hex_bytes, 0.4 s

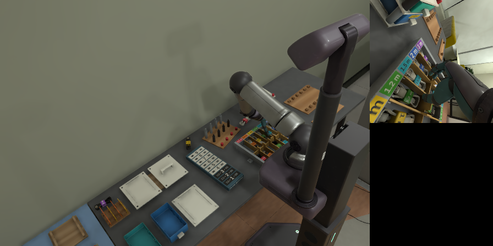R 359 1238 1252, 31 89 -34, 80 -5 59, 54, tips 15 12 125, 24 82 126, 6 80 126, -10 42 59, -22 41 53. Base. Camera 1298, -8 66 74, 99 12 0

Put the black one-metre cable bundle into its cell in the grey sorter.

7D18007A081481C7F93997FE8397F78038197EF8017E17F98027EA85B80C7F1847800800800
